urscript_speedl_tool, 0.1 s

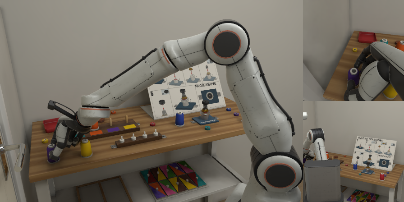R -363 485 813, -52 84 -16, -30 0 95, 24, tips 24 34 154, 24 98 157, 9 62 106, -14 57 94, -30 56 84. Base. Camera 1378, -1 34 94, 100 2 0

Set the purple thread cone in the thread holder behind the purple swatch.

speedl(in_tool([0.000, 0.000, 0.000, 0.00, 0.00, 0.00]), a=5)
rq_move(225)
set_thumb([0.000, 0.000, 0.000])
set_index([0.000, 0.000, 0.000])
set_middle([0.000, 0.000, 0.000])
set_ring([0.000, 0.000, 0.000])
set_little([0.000, 0.000, 0.000])
set_base([0.000, 0.000, 0.00])
